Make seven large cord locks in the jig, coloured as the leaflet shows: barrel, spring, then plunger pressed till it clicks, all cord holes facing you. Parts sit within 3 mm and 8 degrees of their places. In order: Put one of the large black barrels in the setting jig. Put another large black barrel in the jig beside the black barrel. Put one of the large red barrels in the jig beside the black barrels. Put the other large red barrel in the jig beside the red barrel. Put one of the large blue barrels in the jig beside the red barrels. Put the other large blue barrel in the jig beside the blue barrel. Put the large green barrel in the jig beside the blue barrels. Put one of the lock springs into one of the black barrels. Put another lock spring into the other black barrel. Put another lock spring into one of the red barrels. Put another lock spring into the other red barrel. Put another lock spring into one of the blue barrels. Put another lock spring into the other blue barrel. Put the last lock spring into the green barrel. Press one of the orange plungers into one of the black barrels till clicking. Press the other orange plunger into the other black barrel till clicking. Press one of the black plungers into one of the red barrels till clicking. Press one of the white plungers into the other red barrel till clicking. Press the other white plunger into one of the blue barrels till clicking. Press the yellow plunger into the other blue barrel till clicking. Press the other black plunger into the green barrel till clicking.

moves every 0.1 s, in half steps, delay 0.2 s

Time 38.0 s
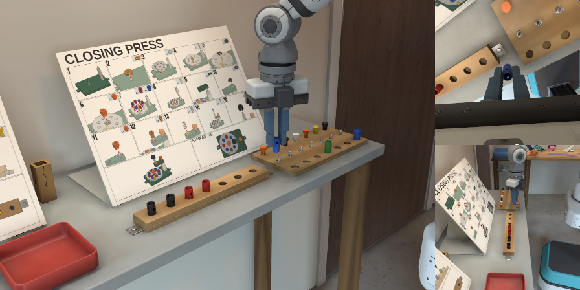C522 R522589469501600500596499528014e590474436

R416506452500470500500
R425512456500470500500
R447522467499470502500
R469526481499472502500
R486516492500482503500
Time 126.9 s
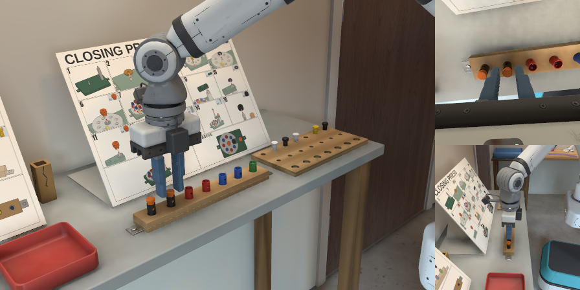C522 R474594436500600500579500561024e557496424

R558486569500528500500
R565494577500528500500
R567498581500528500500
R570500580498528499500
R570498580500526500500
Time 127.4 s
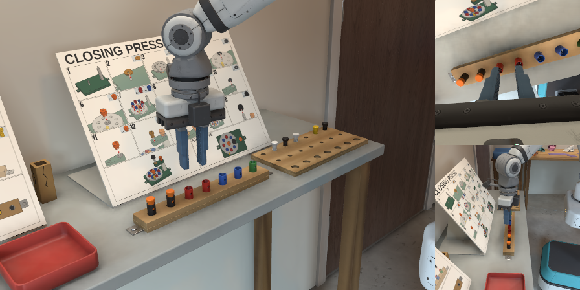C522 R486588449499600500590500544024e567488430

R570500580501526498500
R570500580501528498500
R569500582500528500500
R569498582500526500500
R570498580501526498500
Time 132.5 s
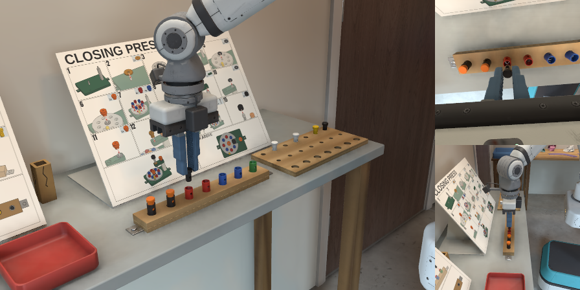C522 R482589442500600500577500563013e564490427

hold
R500508500500502500500
R500518500500506500500
R500520500
R500518500
R500518500
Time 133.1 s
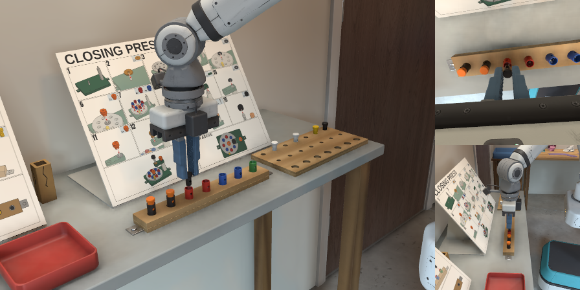C522 R482591442500600500579500561013e563490427

R500520500
R500514500
hold
hold
R500508500
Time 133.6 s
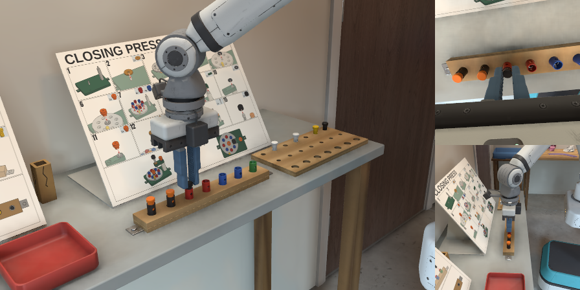C522 R482595442500600500579500561013e562492427

R500514500
R500518500
R500522500
R500522500
hold
hold
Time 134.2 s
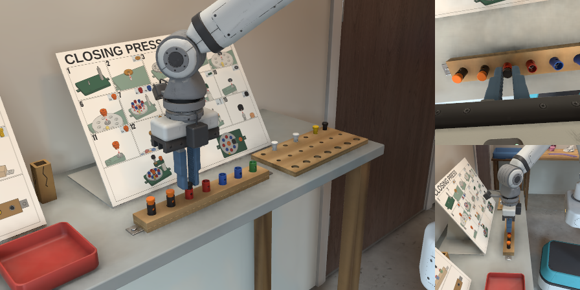C522 R482596442499600500579500561014e561492427

R500518500
R500506500
R500492500
R500490500
hold
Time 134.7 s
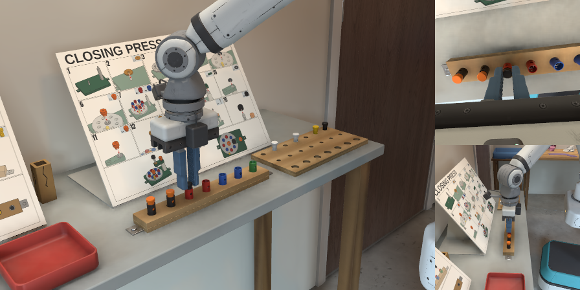C522 R482596442500600500579500561014e562492427

hold
hold
hold
R501504498
R501508498500500500510
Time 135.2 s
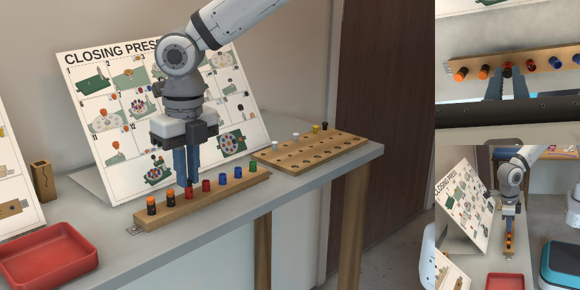C522 R482595442500600500579500561014e562492427

R500506500
hold
hold
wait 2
R500478500
R505460504500496500500
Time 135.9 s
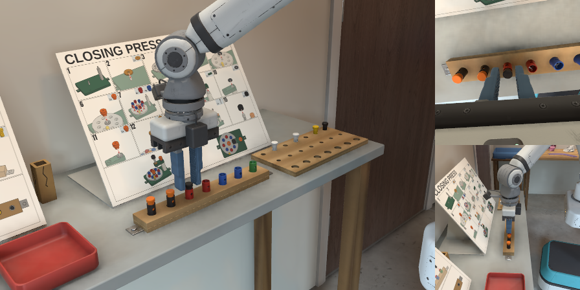C522 R482596442500600500579500561024e561492427

R524462528500484500500
R545478557500474500500
R561490576500470500500
R567496583500470500500
R569500587500468500500
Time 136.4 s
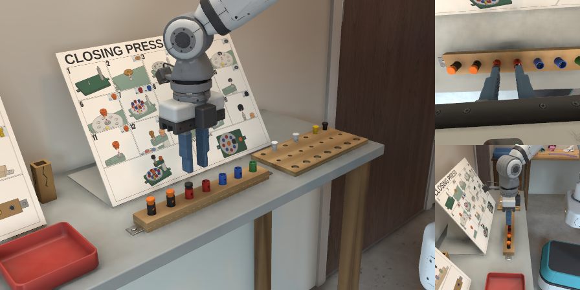C522 R487589448500600500572500570024e567487430

R570500590501468498500
R571500589503468500500
R571500586503468500500
R569500587501470498500
R569500587501470498500
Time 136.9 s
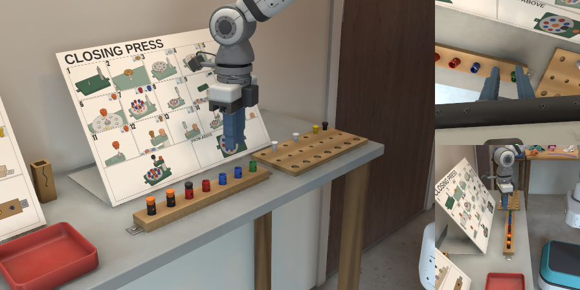C522 R506589472500600500548501588024e578482439

R566508582501468498500
R559518575500468500500
R541530551500468500500
R524534528503470500500
R507522510503482500500
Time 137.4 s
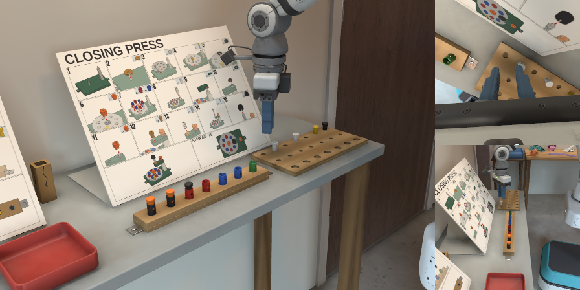C522 R524591494500600499520501598024e586480448

hold
R500500500
hold
R500502500
R500514500
R500524500
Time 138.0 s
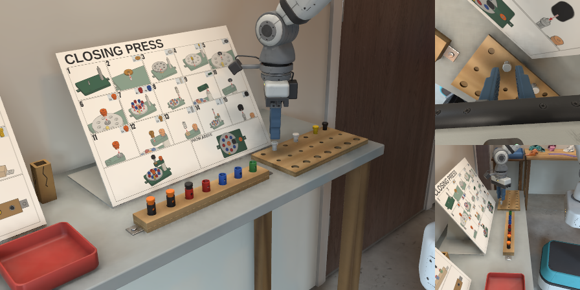C522 R527595498500600500506500600024e585482451

R500522500
R500514500
R500508500
hold
hold
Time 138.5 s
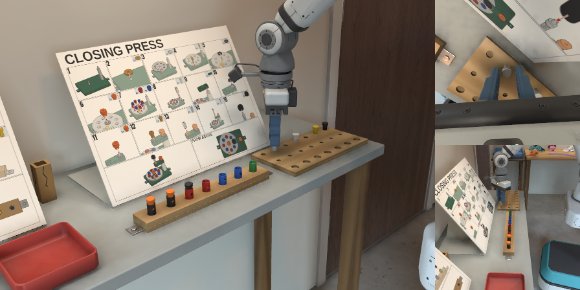C522 R527600498500600500506500600024e584483452

R501498498500500500476
hold
R500500500
hold
hold
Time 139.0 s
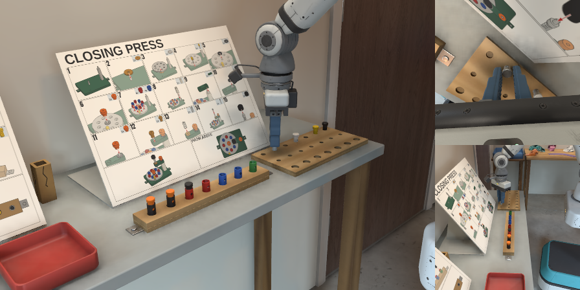C522 R527600498500600500506500600014e583483453

hold
R500484500
R500464497500502500500
R493442490500514500500
R481434476500524500500
R463448452500528500500
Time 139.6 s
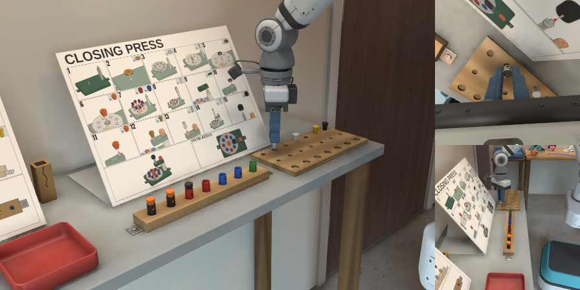C522 R527597498500600500507500600013e585482451

R449468429498530499500
R440486417498530499500
R437494417499530502500
R440500417499530502500
R440500417499530502500
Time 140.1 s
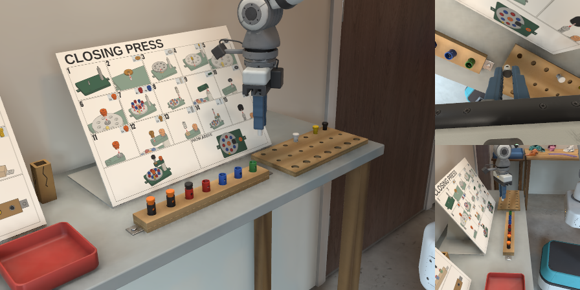C522 R516585483501600500532500595013e584479442

R438500416499530502500
R440500417497530500500
R442504421497530500500
R446508429500530500500
R460514447500530500500
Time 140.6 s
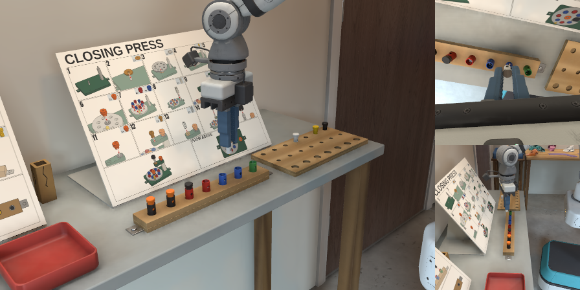C522 R499585461500600500558500582013e576482434

R475520464499528502500
R488514483499518502500
hold
hold
hold
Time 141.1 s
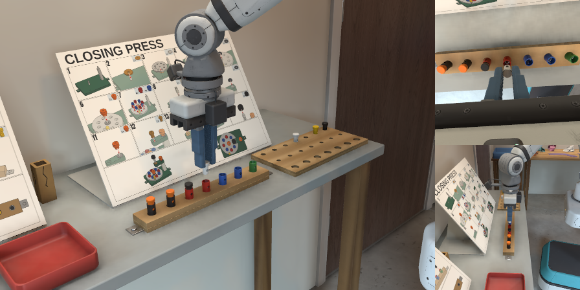C522 R490589448500600500576500565013e569486429

R500508500500496500500
R500518500500492500500
R500520500
R500518500
R500520500
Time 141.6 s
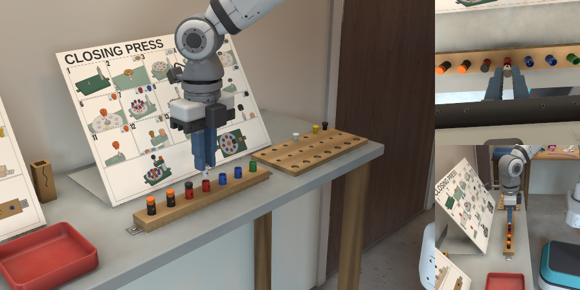C522 R490591448500600500575500567013e568487430

R500522500
R500514500
hold
hold
R503508500
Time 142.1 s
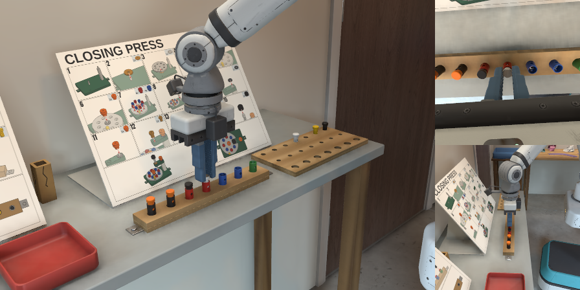C522 R490595448500600500574500567013e566488430

R501514498
R500518500
R502522501
hold
R503520500
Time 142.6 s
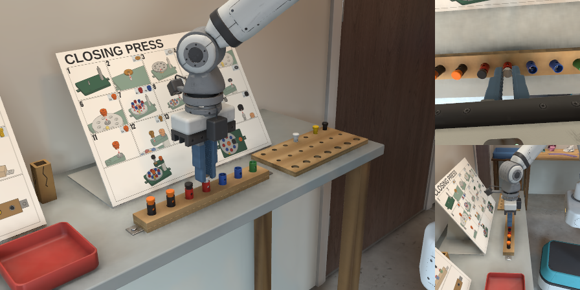C522 R490596448499600500574500567014e566488430

hold
hold
hold
R502506501
R502494501
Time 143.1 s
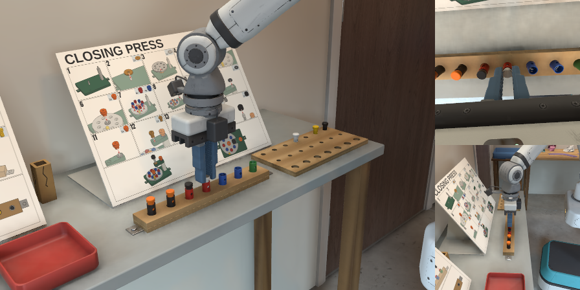C522 R490596448499600500574501567014e566488430

R502490501
hold
hold
R500500500
hold
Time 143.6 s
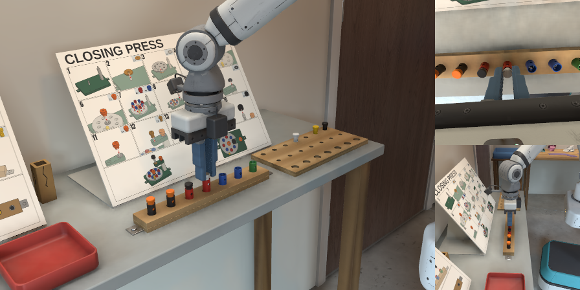C522 R490595448500600500574500567014e567488430

hold
R500506500
R500508500500500500510
R500506500
hold
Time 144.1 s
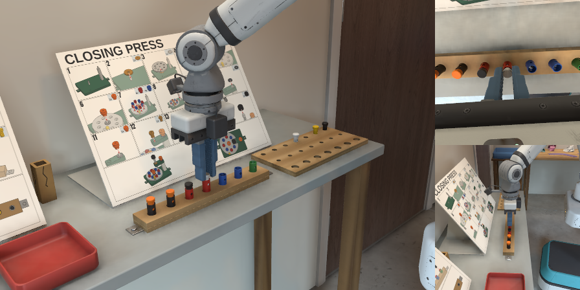C522 R490595448500600500574500567014e567488430

hold
hold
hold
R501480498
R505462504
R521462526500502500500
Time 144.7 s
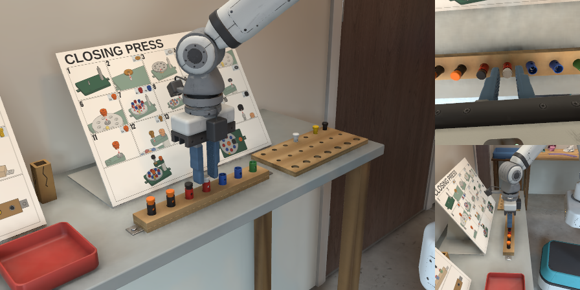C522 R490596448500600500574500567024e566488430

R541474551500504500500
R557488571500504500500
R565494579
R567500583500504500500
R567500583
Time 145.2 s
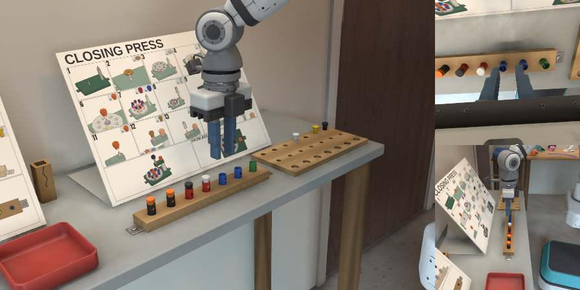C522 R500589460500600500576500565024e574483433

R569500582501504498500
R569500582501504498500
R567500583501504498500
R567498583501504498500
R569500582501504498500
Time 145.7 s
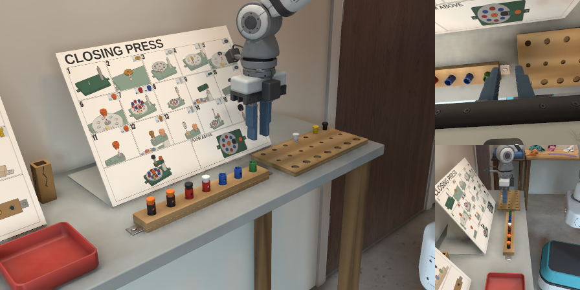C522 R518589482500600499578501563024e584479442

R569502582500504500500
R564510578500504500500
R558518569503504500500
R539528547503504500500
R521532526501504498500
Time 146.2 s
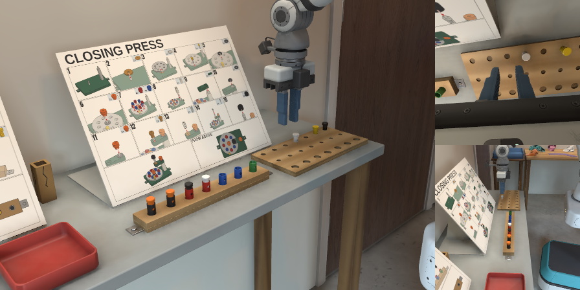C522 R537590504499600499580501560024e591479451

R507522510
R503508502
hold
hold
R498514499
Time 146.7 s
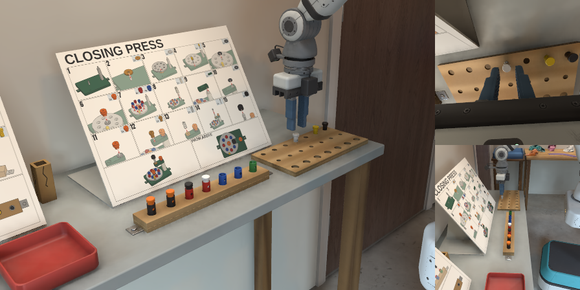C522 R541595509500600500581500558024e592481456

R498526499
R500524500
R500514500
R501506498
hold
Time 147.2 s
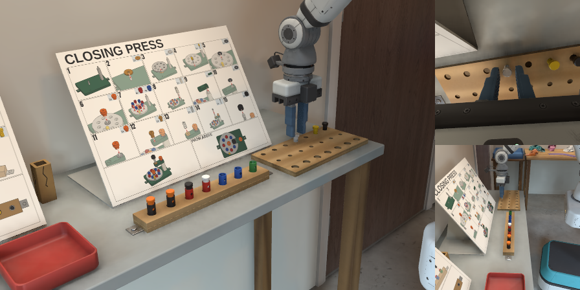C522 R541600509500600500581500558024e590482457

hold
R500500500500500500476
hold
hold
hold
hold
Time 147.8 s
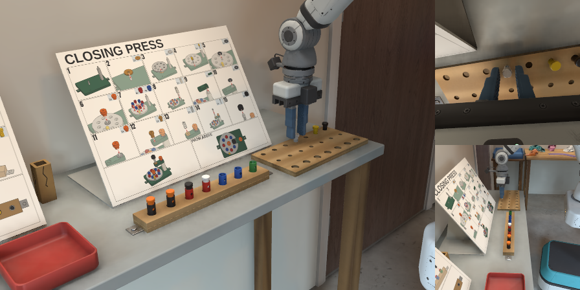C522 R541600509500600500581500558019e590482457

hold
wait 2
R500482500
R500464497
R494446491
R483436480500498500500
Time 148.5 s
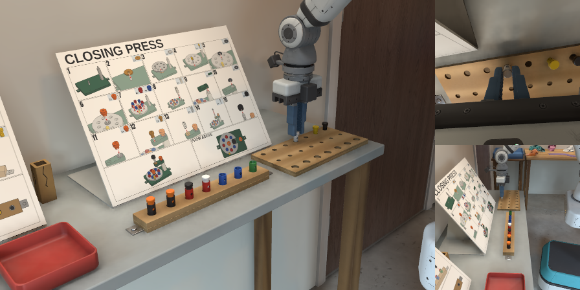C522 R541598509500600500581500558014e590482457

R465446456500496500500
R449466434
R441484425500498500500
R439494424499498502500
R439500421499496502500
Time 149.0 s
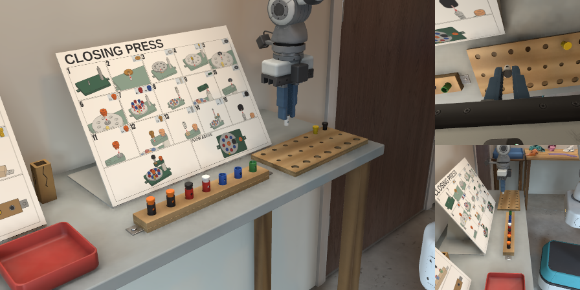C522 R532585498500600501580499559014e592477448

R439502421
R438500423
R438498423497498500500
R439498421497496500500
R439502421
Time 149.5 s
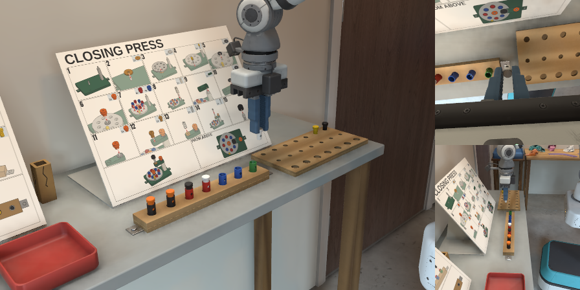C522 R515585477500600501579500561014e586478440

R441504425500498500500
R448508433500498500500
R462516451499496502500
R476520469
R488514486
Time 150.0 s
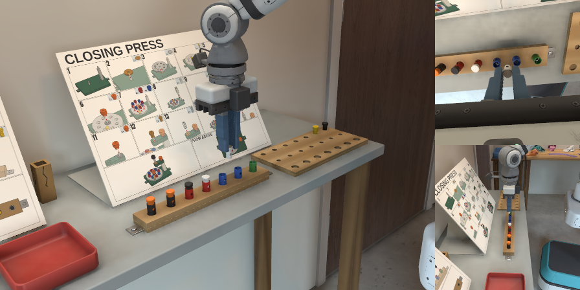C522 R500586458501600500577499563014e577481433

R496504495
hold
hold
R501508498
R501518498
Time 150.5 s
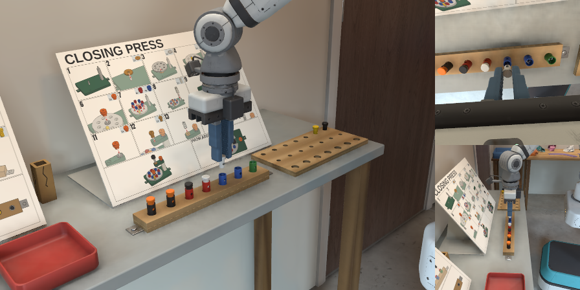C522 R497589455500600500577500564014e574483432

R501520498
R501518498
R500520500
R500522500
R500514500
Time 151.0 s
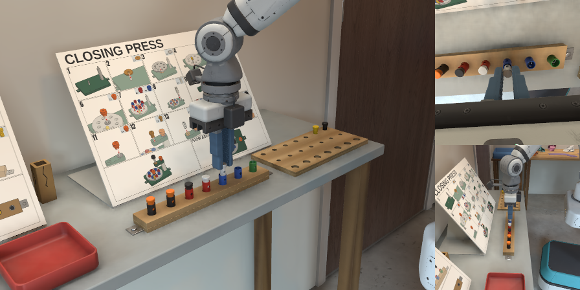C522 R498593454500600500577500564014e572484432

hold
R500502500
hold
R500502500
R500506500
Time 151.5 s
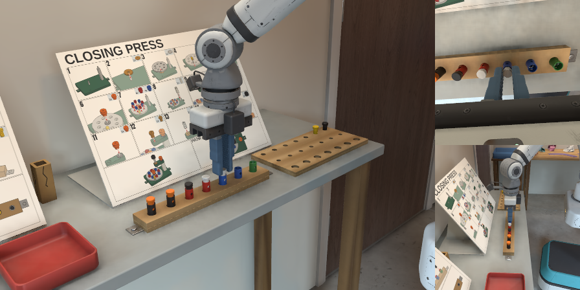C522 R498595454500600500577500564014e571485433

R500512500
R500518500
R500522500
hold
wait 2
R500504500
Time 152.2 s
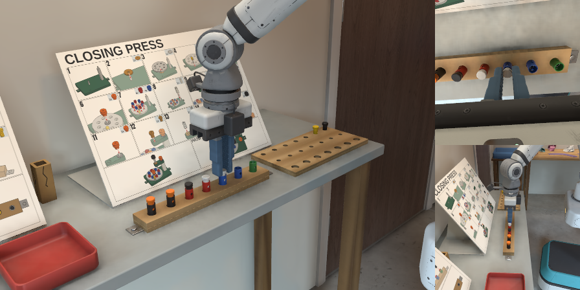C522 R497596455499600500577501564014e571485433

R501492498
R501490498
hold
R500498500
hold
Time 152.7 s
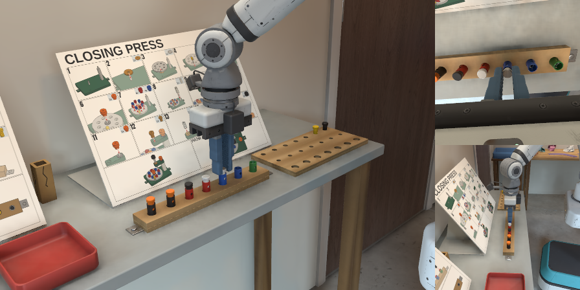C522 R497595454500600500577500564014e571485432

hold
R500504500
R500508500500500500510
hold
hold
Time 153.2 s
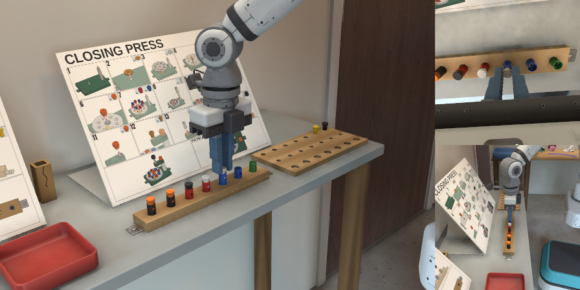C522 R497595454500600500577500564014e571485433

hold
hold
hold
R500480500
R505464504
R522462524500496500500
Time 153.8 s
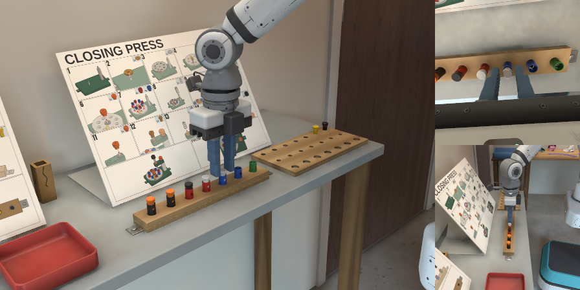C522 R497596454500600500577500564024e571485433

R539474547500490500500
R555486567500488500500
R565494574500490500500
R567498578501490498500
R567500581501490498500
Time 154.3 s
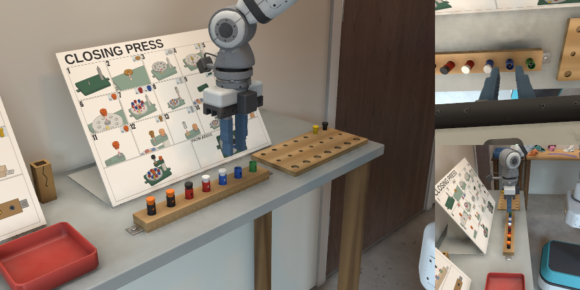C522 R505588463500600500573501568024e578480435

R567500581500490500500
R568500579500490500500
R567500578503488500500
R567500578503488500500
R568500579501490498500
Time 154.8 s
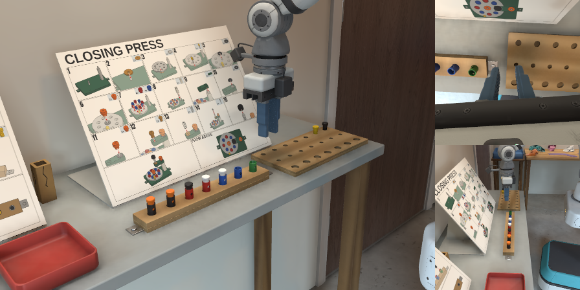C522 R524588485499600499566501575024e588477443

R568500579501490498500
R567500578501490498500
R567502578501490498500
R562510574501490498500
R556520565500490500500
